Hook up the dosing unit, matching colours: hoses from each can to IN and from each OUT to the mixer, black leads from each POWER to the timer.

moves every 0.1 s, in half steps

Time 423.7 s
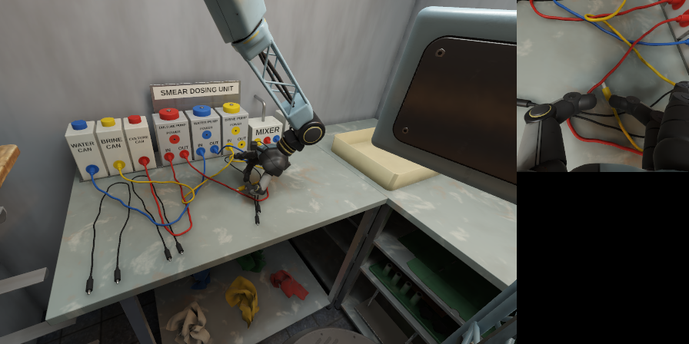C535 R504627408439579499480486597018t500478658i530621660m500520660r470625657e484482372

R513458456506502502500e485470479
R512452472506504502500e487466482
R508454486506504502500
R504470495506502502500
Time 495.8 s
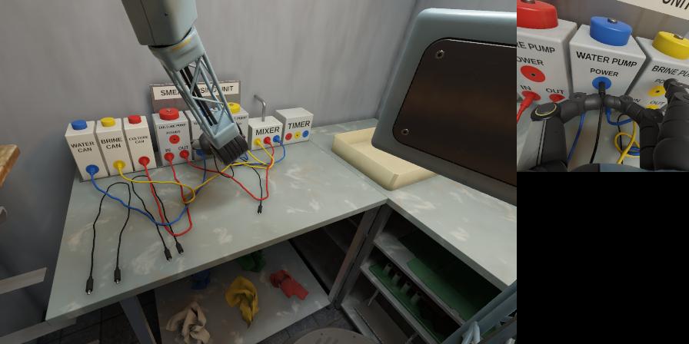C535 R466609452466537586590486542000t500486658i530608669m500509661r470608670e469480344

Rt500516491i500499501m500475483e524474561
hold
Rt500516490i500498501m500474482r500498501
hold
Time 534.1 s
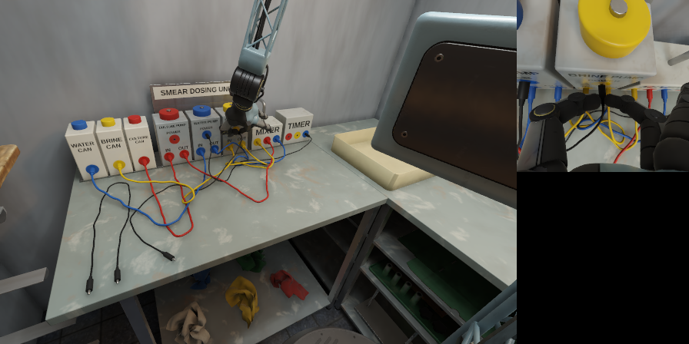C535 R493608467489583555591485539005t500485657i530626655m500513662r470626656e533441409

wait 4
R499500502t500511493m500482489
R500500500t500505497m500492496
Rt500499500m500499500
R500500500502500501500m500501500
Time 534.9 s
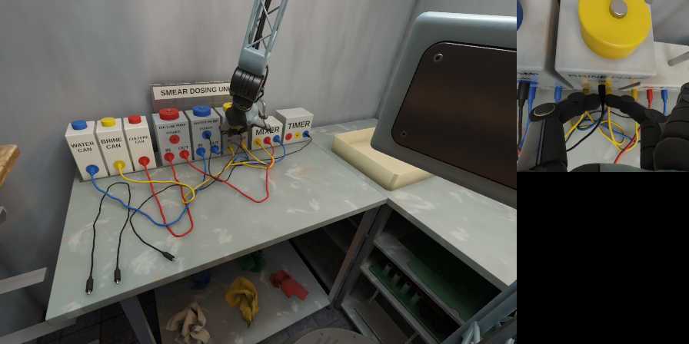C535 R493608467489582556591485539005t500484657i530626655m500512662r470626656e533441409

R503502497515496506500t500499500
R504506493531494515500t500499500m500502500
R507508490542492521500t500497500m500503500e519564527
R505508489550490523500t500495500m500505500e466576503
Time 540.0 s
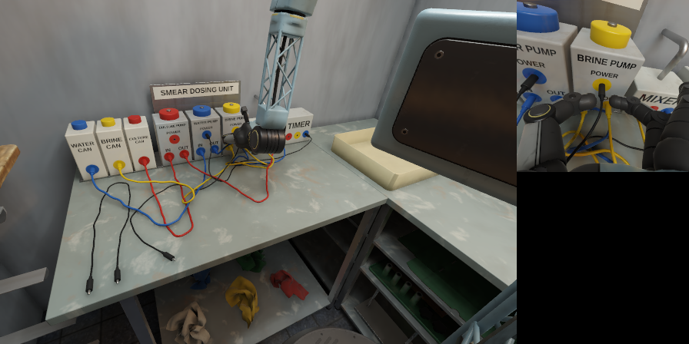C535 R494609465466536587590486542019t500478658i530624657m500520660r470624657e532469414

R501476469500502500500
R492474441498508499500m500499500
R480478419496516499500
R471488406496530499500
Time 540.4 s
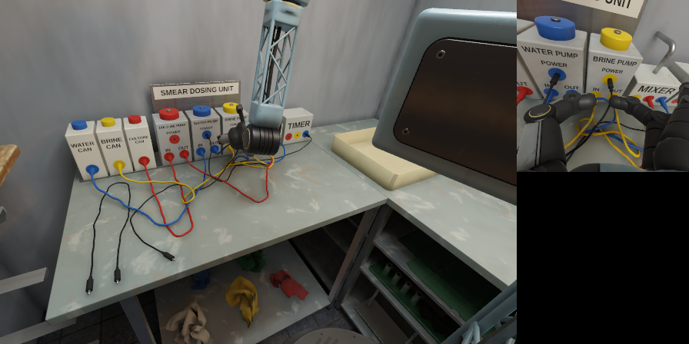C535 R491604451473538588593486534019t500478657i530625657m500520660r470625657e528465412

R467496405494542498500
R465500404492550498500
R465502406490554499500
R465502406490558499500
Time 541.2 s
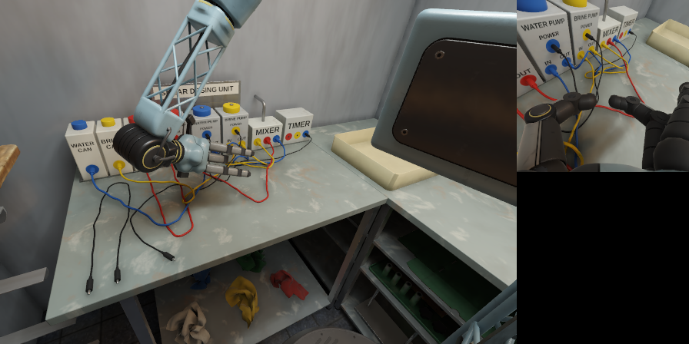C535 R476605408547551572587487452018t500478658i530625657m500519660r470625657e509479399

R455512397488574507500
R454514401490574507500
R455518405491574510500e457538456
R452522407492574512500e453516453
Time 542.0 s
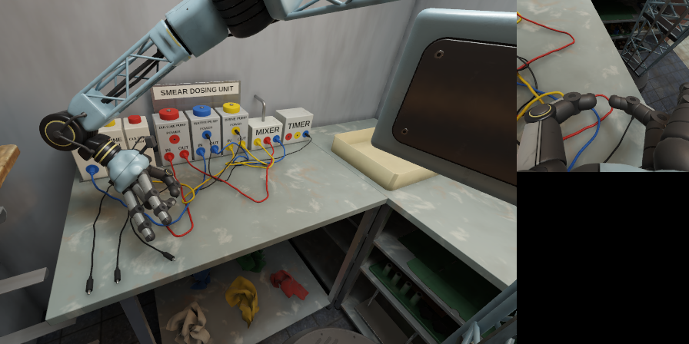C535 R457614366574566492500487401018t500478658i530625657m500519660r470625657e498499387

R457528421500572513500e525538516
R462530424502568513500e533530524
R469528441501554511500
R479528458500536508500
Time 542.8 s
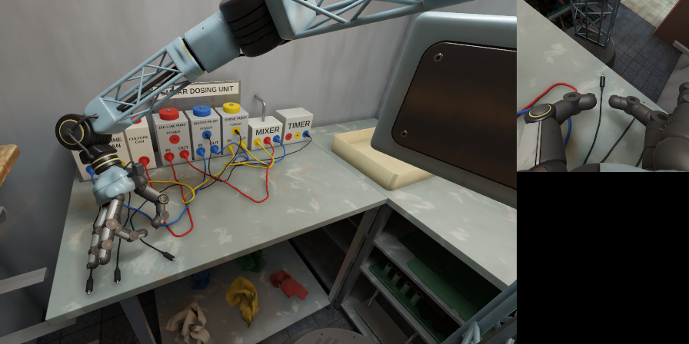C535 R448622348556573460454487412018t500478658i530625657m500519660r470625657e504508390

hold
hold
R514514487499498502500
R530528475499496502500
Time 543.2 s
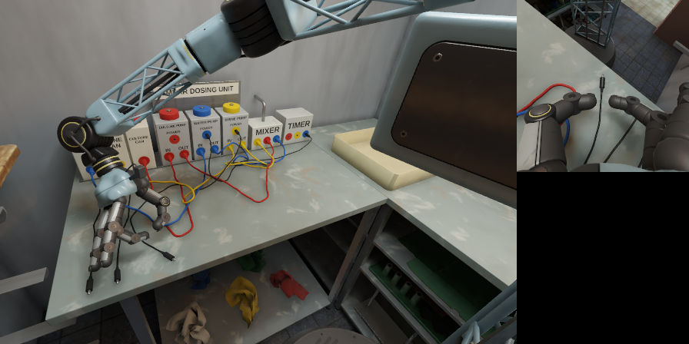C535 R450624347556573460455487412018t500478658i530625657m500519660r470625657e505508391

R538536471500496500500
R535538475500496500500
R524538482
R511534491
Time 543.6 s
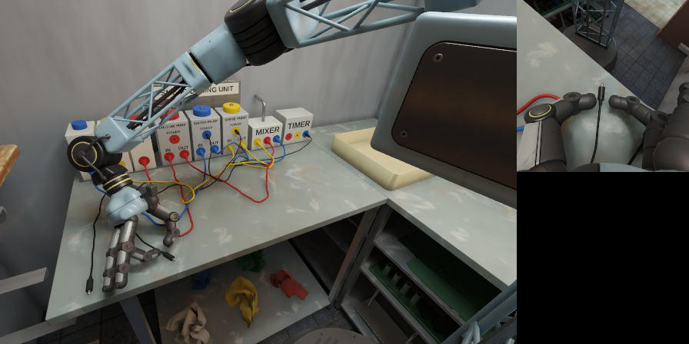C535 R456632342557573462457487411018t500478658i530625657m500519660r470625657e507512391

R504526495
R501518498
R500510500
R500506500
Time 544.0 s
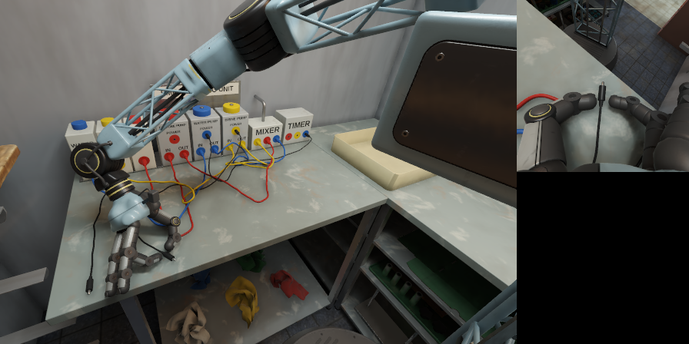C535 R456635342557573462456487411018t500478657i530625657m500519660r470625657e506515390

Rt500500501
hold
Rt500500502
hold
Rm500499500
Rt500504501m500495500
hold
Rm500495500
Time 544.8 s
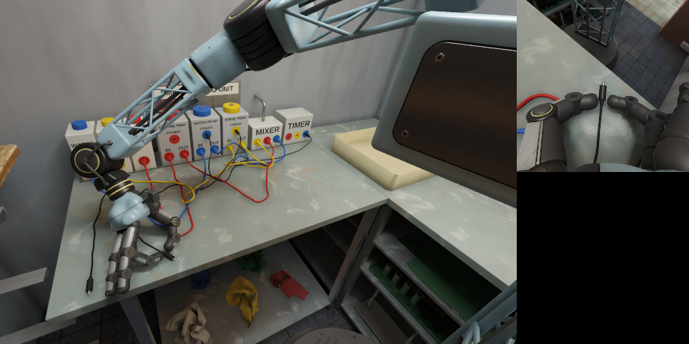C535 R456635342557573462456488411012t500481657i530625657m500516660r470625657e506515390

Rt500503500m500495500
Rt500503501m500495501
Rm500495501
Rt500499500m500499499
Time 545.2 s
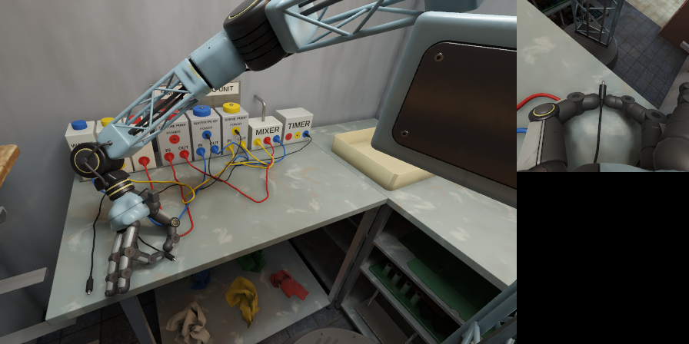C535 R456635342557573462456487411006t500483658i530625657m500512661r470625657e506515390

Rt500500499i500496504m500497497r500496504
Ri500493506m500497497r500493506
Rt500502500i500493506m500496498r500493506
Ri500492506r500492506
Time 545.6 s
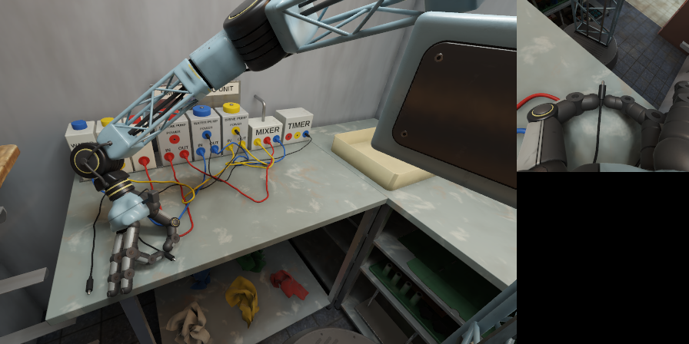C535 R456636342557573462456487411006t500482657i530619662m500512660r470621660e506515390

Ri500492506r500492506
Ri500492506r500492506
Ri500493505r500492506
hold
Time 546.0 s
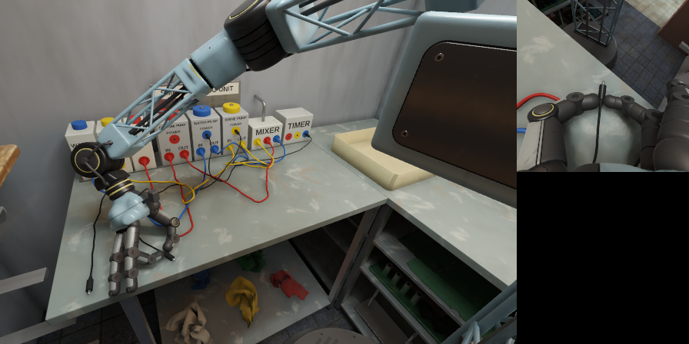C535 R456635342556573461457486411006t500482657i530610668m500511660r470618662e507515390

Ri500498501m500497499r500495504
Rt500501500i500501499m500499500r500499501
Rt500499500i500503498m500501500r500501500
hold
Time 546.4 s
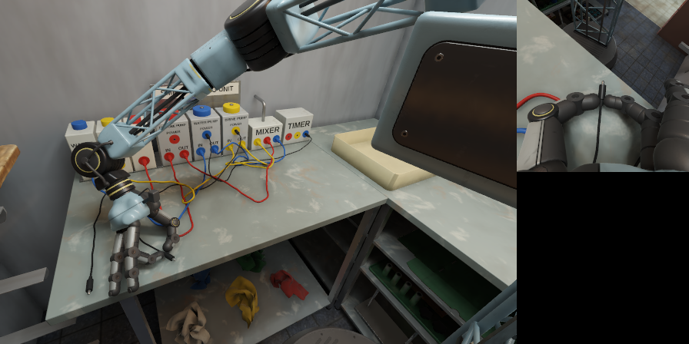C535 R456635342556573461457486411006t500483657i530609669m500512660r470619662e507515390

Rt500498500r500501499
Rt500497501m500502500r500499501
Rt500495501m500504500r500500499
Rt500494501m500504500
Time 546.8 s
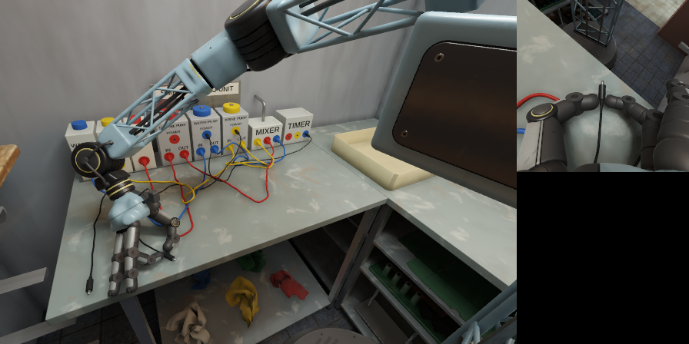C535 R456636341556573461457486411009t500481657i530611668m500514660r470620661e507515390

Rt500493501
Rt500493501r500500499
Rr500500499
R504504501t500495502r500501498
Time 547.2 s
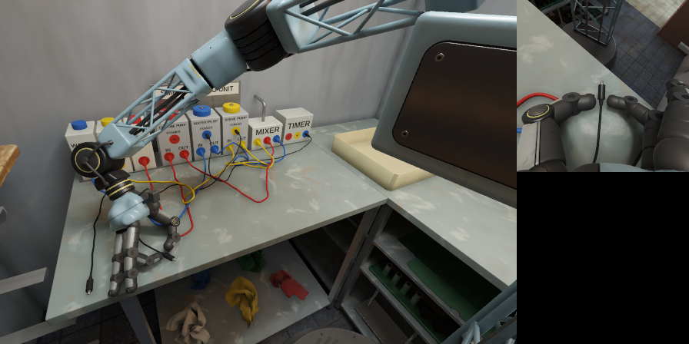C535 R456635341556573461457485411016t500477656i530611668m500516660r470618663e507515390

R504502501r500500499
R504502499503506497500r500502498
R506502500503512497500t500498502r500501498
R506506502501510496500t500499502r500502496
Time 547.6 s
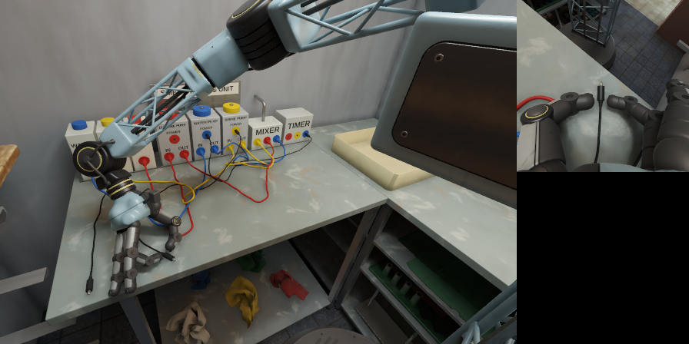C535 R456635341554573459454486413019t500474657i530611668m500516660r470617664e508514392

R503508503t500500502
Rt500500502r500503495
hold
Rt500500502r500501499
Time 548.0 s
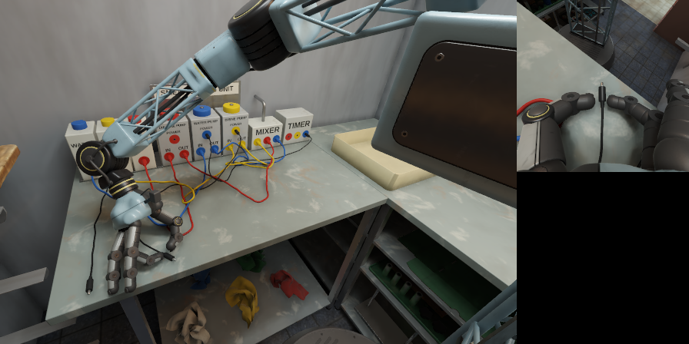C535 R457635341555573459452487413017t500476657i530611668m500516660r470619660e508515392

Rr500501501
Rt500501502i500514489m500498500r500506497
Rt500505501m500495500
Ri500511491
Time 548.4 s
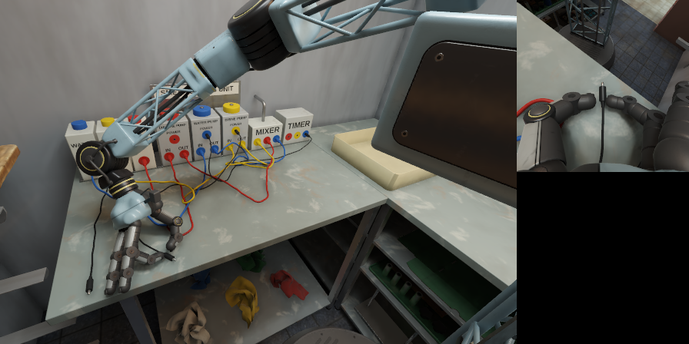C535 R457635342555573459451488413012t500478658i530623659m500514660r470625657e508515391

Rt500505500m500495500
Rt500504500m500499500
Rt500504500m500501500
Rt500504501
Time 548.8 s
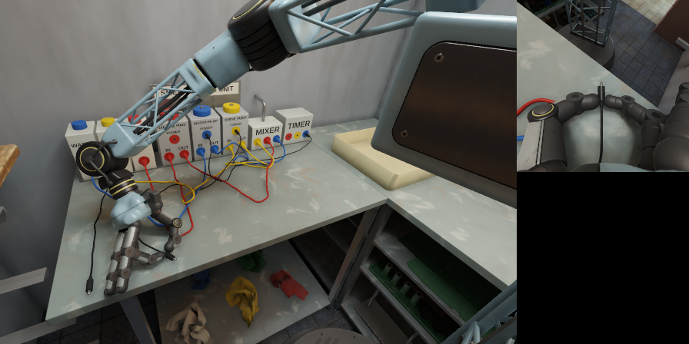C535 R457636341555573459451487413007t500482657i530625657m500512660r470625657e508515391

Rt500499501m500499500
Rt500500499i500497503m500495498r500497502
Ri500493506m500494498r500494505
Rt500501500i500493506r500493506
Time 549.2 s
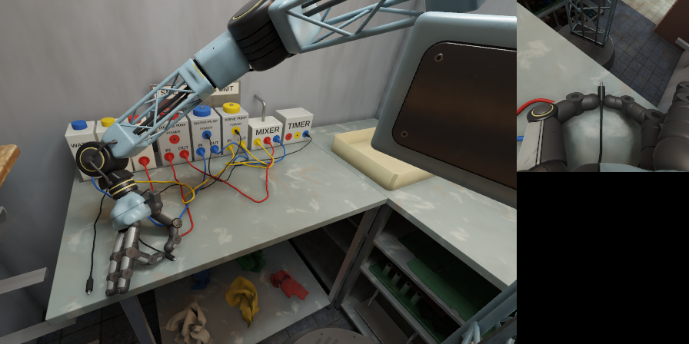C535 R457636341555573459451487413006t500482657i530621661m500511660r470622659e508515391

Ri500493505r500492506
Ri500494505r500492506
Ri500493505r500492506
Ri500493504r500492506
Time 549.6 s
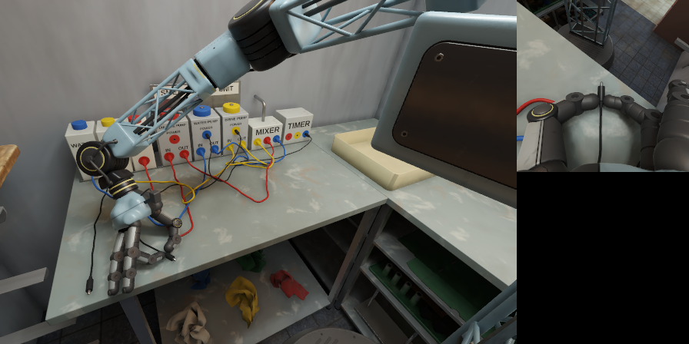C535 R456635341554573458452486414006t500482657i530613667m500511660r470619662e508515392

Ri500498501
Ri500497502r500492506
Ri500496503
hold
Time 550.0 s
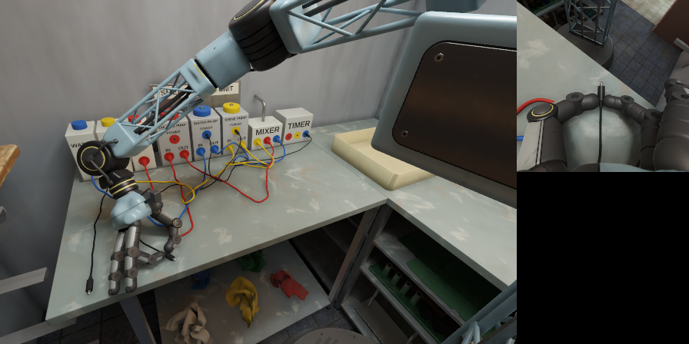C535 R456635341554573458452486414006t500482657i530608670m500511660r470618663e509515392

hold
hold
hold
R512498493t500507496i500502498m500488493
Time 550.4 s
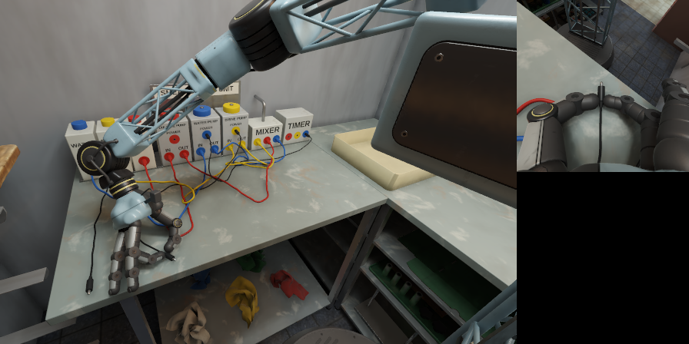C535 R457635341554573458451486414006t500482657i530606671m500511660r470617663e509515392

R527490485500500500500t500515491m500476483r500492505
R552488473498498501500t500523485i500499500m500466472r500492505
R570490468493496502500i500493504m500467473r500492505
R583492466493492502500t500521487i500492505m500470477r500492505e549496537
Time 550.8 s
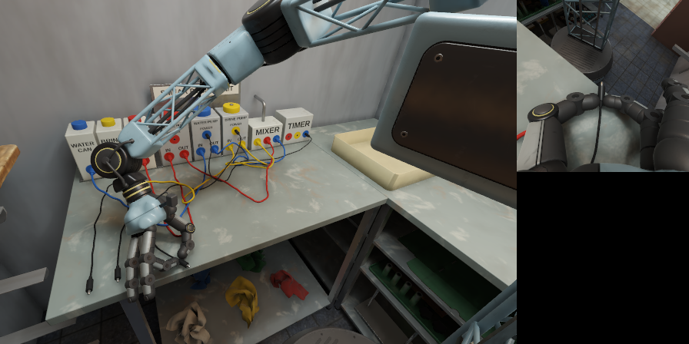C535 R469633335554573457454482413005t500483658i530603672m500511660r470608669e515512398

R589494472493488502500t500517489i500491504m500473481r500492505e544494534
R593496481496480501500t500519487i500493503m500470478r500492505e532488526
R593496494496472501500t500521485i500495502m500467474r500492504
R593494511496464499500t500523483m500465470
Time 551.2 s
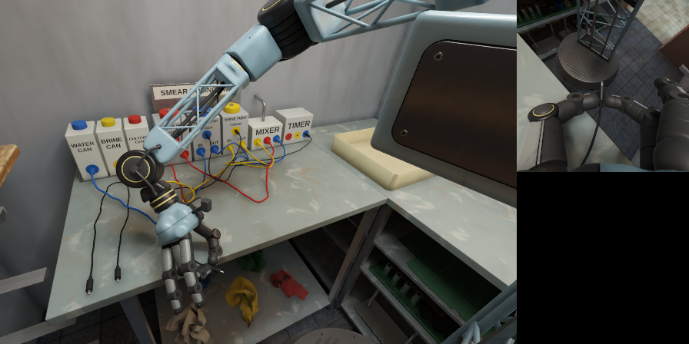C535 R489632332559572464469479407005t500483658i530595676m500511661r470598675e523509405

R590492526498462499500t500524482m500464469
R587490536498464499500r500497501
R585488546498464499500e516470517
R583488551499464498500e520470518
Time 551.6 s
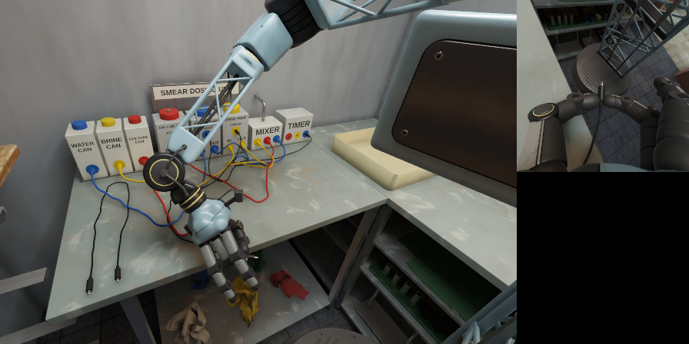C535 R508630341567572480496477403005t500483658i530595676m500511661r470594676e527503409

R580486555499464498500e518466518
R577486558499464498500e518462518
R573486563499464498500e514460515
R568486566499464498500e516460515
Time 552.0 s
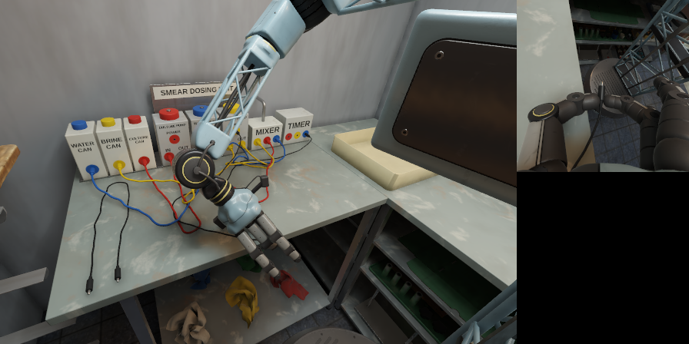C535 R523628352570571495518476405005t500483658i530595676m500511661r470594676e531495413

R563486570498464499500e515460513
R562488574498464499500e517456513
R559488578499464498500e514458510
R556488579499464498500e518460511
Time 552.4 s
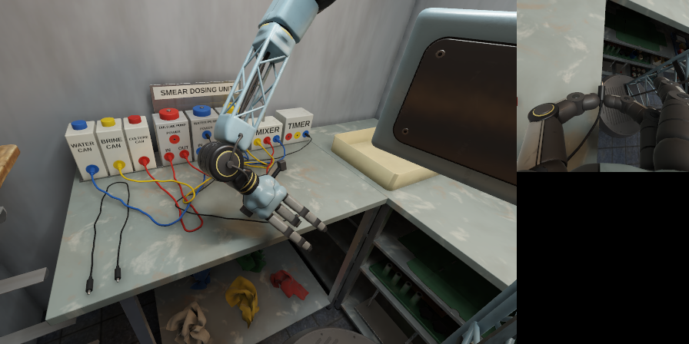C535 R537625368569571513543474414005t500483658i530595676m500511661r470594676e536485416

R556488579499464498500e518462509
R554488580499462498500e520462510
R551488582499462498500
R549492583499464496500
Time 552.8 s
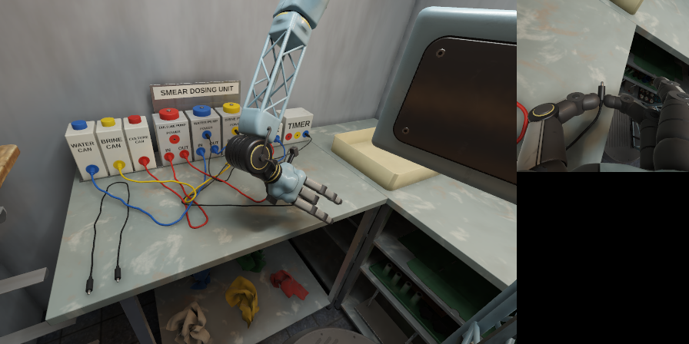C535 R550622389563571532567471432005t500483658i530595676m500511661r470594676e541477418

R546490586499464496500
R544492586499464498500e523468507
R541490587499464498500e525464507
R538492590499464496500e525466507
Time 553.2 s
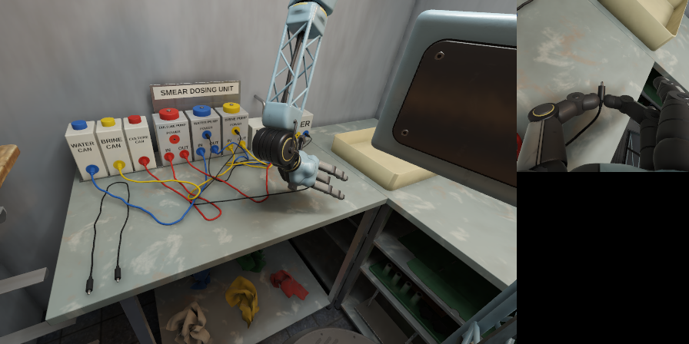C535 R559620408554570547582468452005t500483658i530594676m500511661r470594676e545469420

R534492591499464496500
R527492591499466496500
R522490594499466496500
R520492595499466496500
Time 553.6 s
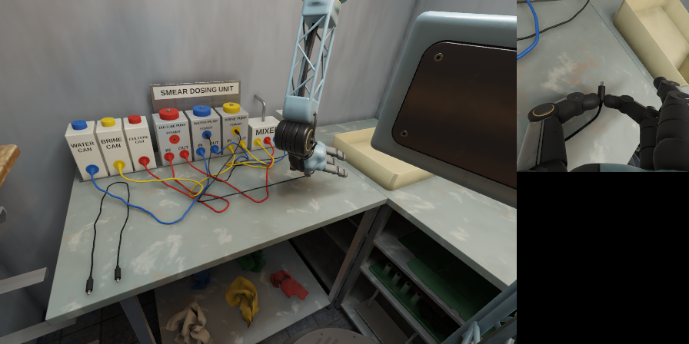C535 R565619429543569558590464475005t500483658i530594676m500511661r470594676e550462421

R517492597501466498500
R513492598501466498500
R511494599501466496500
R509496598501468496500
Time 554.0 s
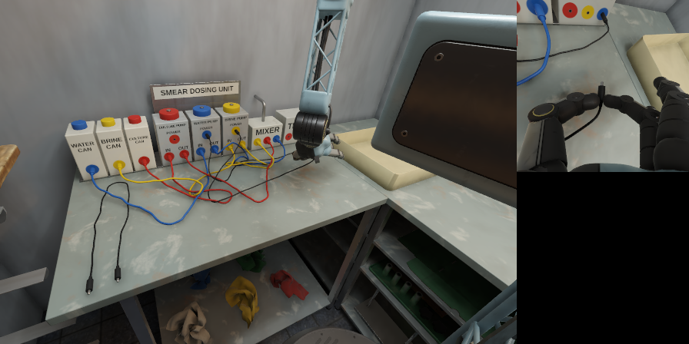C535 R567617450530568567592461499005t500483658i530594676m500511661r470594676e555456421

R506496600501468498500
R506500600501468498500
R505504597501468498500
R500510598500470500500
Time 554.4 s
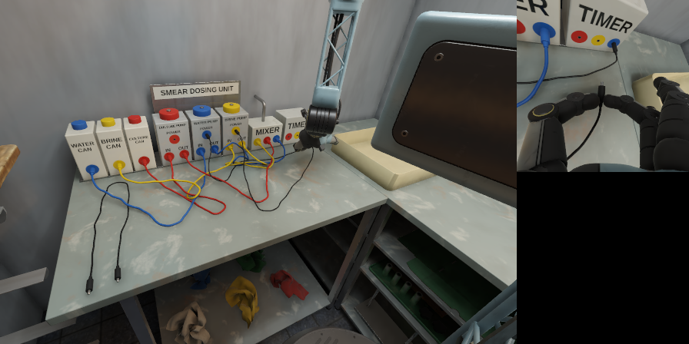C535 R568618472515567572589459520005t500483658i530594676m500511661r470594676e561455423

R499514598502472501500
R492522591502472501500
R488528582500476500500
R487526565500482500500
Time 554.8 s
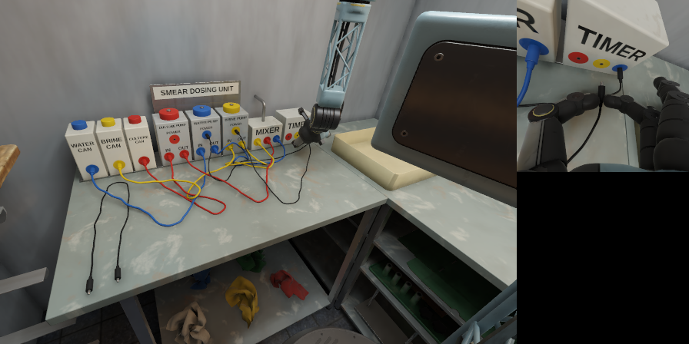C535 R567623491501567574583458536005t500483658i530594676m500511661r470594676e568460425

R488518547498488501500
R490510526
R492504512
Ri500499500m500465472
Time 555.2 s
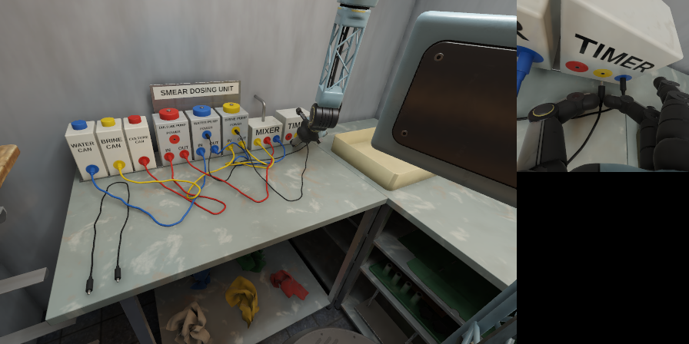C535 R565625496498568573582459540005t500483658i530594676m500511661r470594676e570463425

R498500501t500521485i500496502m500469477r500496502
Rt500518487i500491503m500474481r500492503
Rt500515490m500478486
Rt500513491i500510496m500481488r500510496
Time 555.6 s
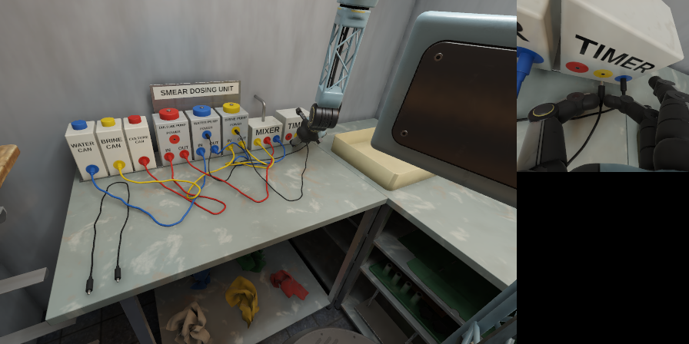C535 R565625496498568573582459540005t500483658i530587679m500511661r470587679e570463425

Ri500522489r500523488
Ri500523488r500523488
Ri500522486r500522486
Ri500517488r500518487
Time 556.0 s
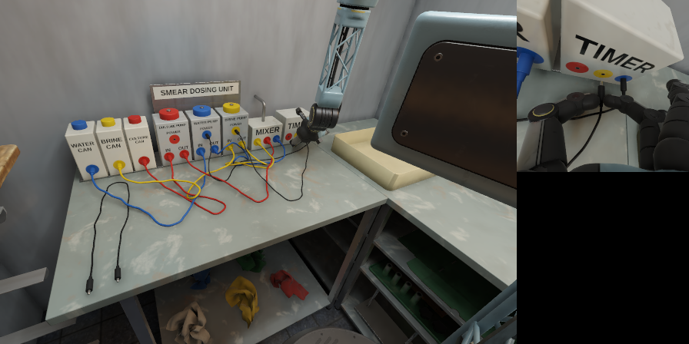C535 R565625496498568573582459540005t500483658i530614665m500511661r470615665e570463425

Ri500513490r500514489
Ri500509493
hold
hold
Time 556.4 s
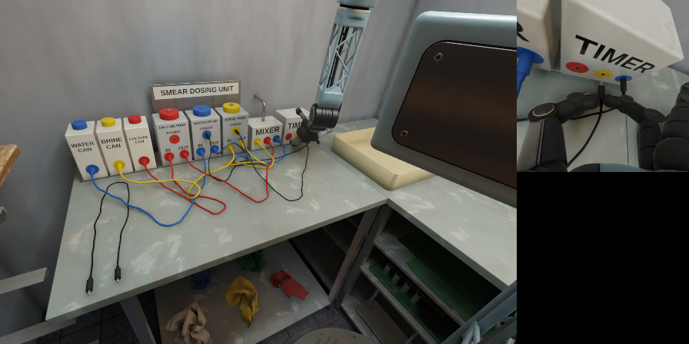C535 R565625496498568573582459540005t500483658i530626655m500511661r470626656e570463425

hold
R500500506503500505500
R498500514505502510500
R497500516504502507500
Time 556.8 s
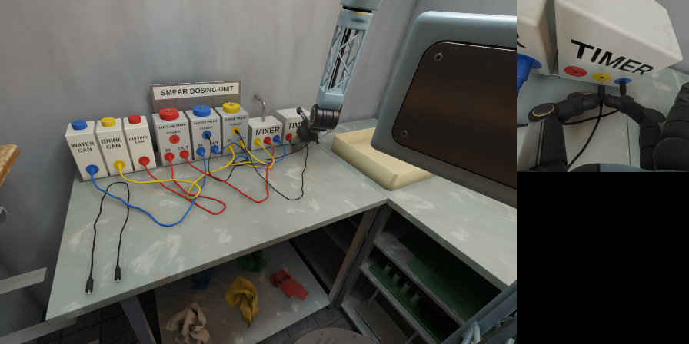C535 R565625497496567575584461538005t500483658i530626656m500511661r470626656e573464426

R496500513
R493500508
R496500507
R498500506
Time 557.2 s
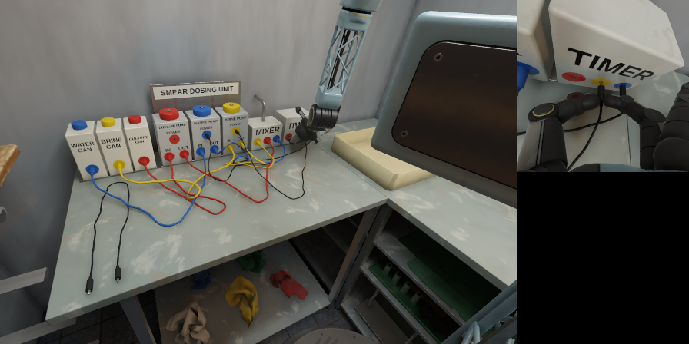C535 R564625500496566575584462538005t500483658i530626656m500511661r470626656e573465426

hold
hold
hold
hold
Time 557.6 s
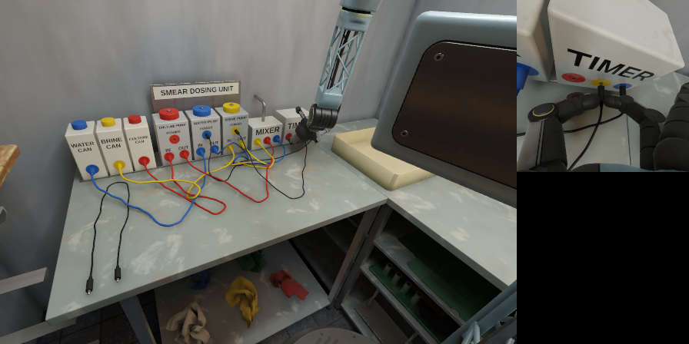C535 R564625500496566575584462538005t500483658i530626656m500511661r470626656e573465426

hold
hold
R497498503
R496496507
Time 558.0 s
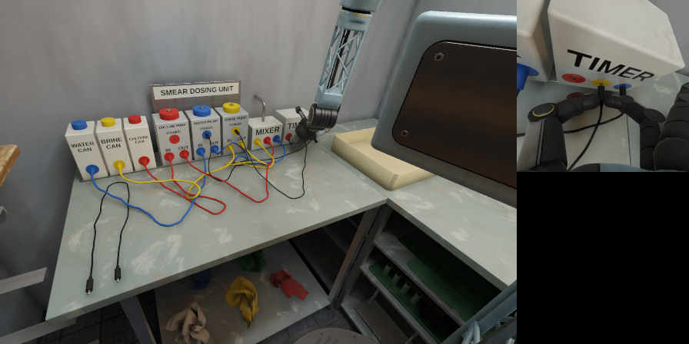C535 R563625500496566575584462538005t500483658i530626656m500511661r470626656e573465426

R495496509
R495498509
R497498510
hold
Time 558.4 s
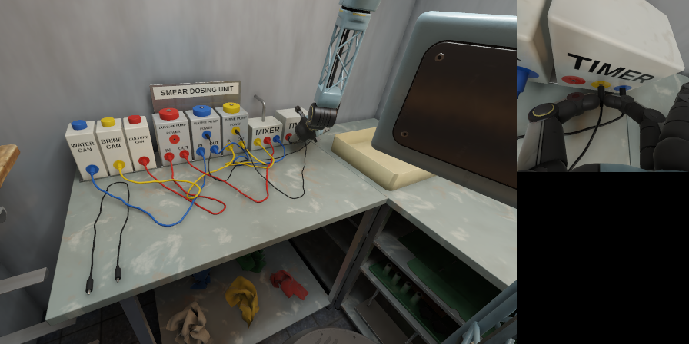C535 R563624501496566575584462538005t500483658i530626656m500511661r470626656e573465426

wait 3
R498500506t500507496m500490494
R499500502t500499500m500499500
Rm500501500
R500500500504500501500
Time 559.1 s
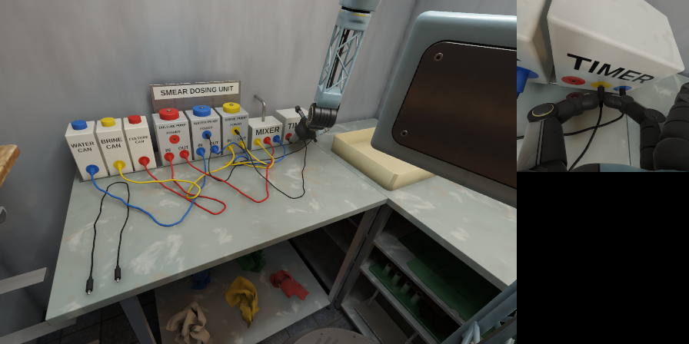C535 R563624501496566575584462538006t500482658i530626656m500511662r470626656e573465426

R504504495515494504500t500499500m500502500
R510508488527486506500t500498500m500502500
R510512486531484507500t500495500m500504500
R508512488531484509500t500497500m500505499
